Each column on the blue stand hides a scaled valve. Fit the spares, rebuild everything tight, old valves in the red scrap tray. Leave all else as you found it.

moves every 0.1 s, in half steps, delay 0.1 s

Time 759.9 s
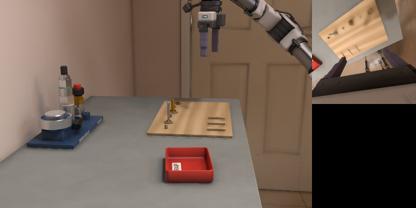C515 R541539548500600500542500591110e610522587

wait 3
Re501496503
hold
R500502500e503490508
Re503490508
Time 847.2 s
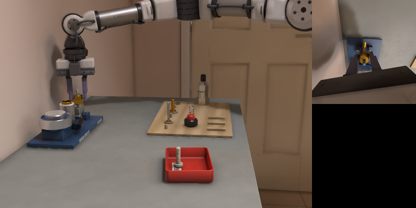C515 R437572531501600500598499521031e525500548

R502498501501386503500
R502498501501386503500
R502498501501386503500
R504498502499402502500
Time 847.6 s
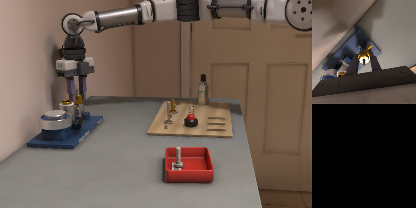C515 R437572531501600500555500584031e525501548

R504498502500426500500
R503498504500454500513
hold
hold
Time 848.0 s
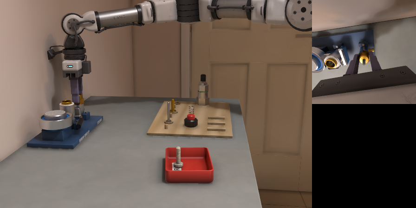C515 R437572530500600500504500600031e525502548

hold
hold
R501502498500500500500
R501502498500524500500
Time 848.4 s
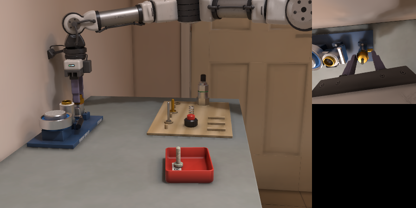C515 R438572531500600500502500600044e526502549

R501500498500570500500
R500500500500606500500
R500500500498620499500
R500500500498622499500
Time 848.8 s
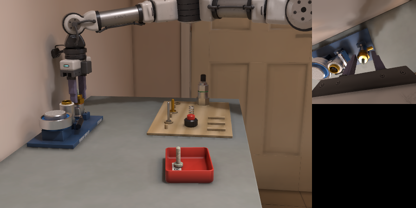C515 R438572531500600500540500591044e526502549

R500500500500622500500
R500500500500622500500
R500500500498622499500
R500500500498622499500
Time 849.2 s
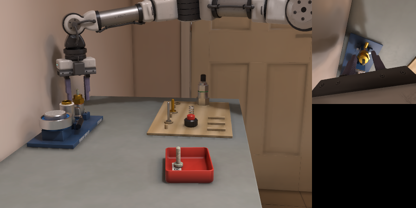C515 R438572531500600500591500541044e526501549

R500500500498622499500
R500500500500596500500
R500500500500552500500
R500500500500516500500
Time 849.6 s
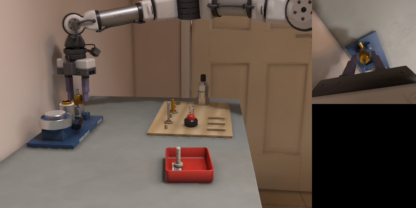C515 R438572531500600500589500455044e526500548

hold
R500500500500500500460
R500500500500500500460
R500500500500500500460
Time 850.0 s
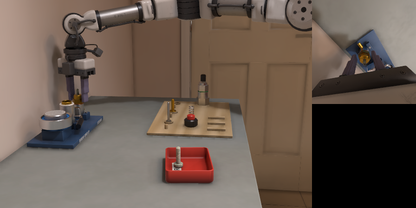C515 R438572531500600500586500448044e526500548

R500500500500500500462
hold
hold
R499500502500476500500
R499500502502436501500
